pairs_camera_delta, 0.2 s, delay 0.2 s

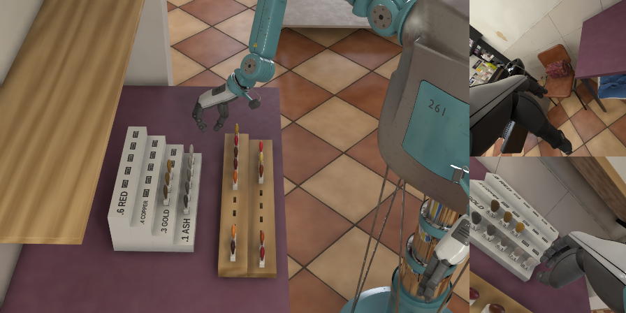R -67 -82 1721, -10 73 67, -99 -11 -3, 18, tips 15 31 124, 24 63 126, 6 63 125. L 394 225 1205, 0 74 67, 72 -47 51, 96, tips 15 12 123, 21 -106 124, 4 -106 125. Base. Camera 1247, 0 -74 -67

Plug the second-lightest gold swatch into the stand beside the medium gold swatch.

R: position x=+64 y=-23 z=+62 rotation rx=+0.2 ry=+0.1 rz=-2.6 grip=+1 thumb thumb_x=+0 thumb_y=+1 thumb_z=+0 index index_x=+0 index_y=+0 index_z=+0 middle middle_x=+0 middle_y=+1 middle_z=+1 | L: position x=+0 y=+0 z=+0 | base forward=+0 left=+0 turn_left=+0.0
